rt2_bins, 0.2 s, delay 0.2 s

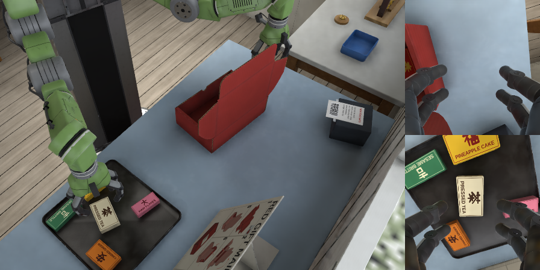R 560 -259 108, 0 0 -100, 9 100 0, 63, tips 18 -40 147, 18 39 147, -18 40 147, -18 -40 146. L 414 439 127, 0 0 -100, 0 100 0, 68, tips 19 42 147, 18 -41 147, -18 -42 147, -18 42 147. Base. Camera 1072 -293 976, -49 34 -80, 56 83 1

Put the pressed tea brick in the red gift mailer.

0 128 128 103 128 128 128 122 128 128 128 128 128 128 128 128 128 128 128 128 128 128 128 128 128 128 118 128 128 128 128 128 128 128 128 128 128 128 128 128 128 128
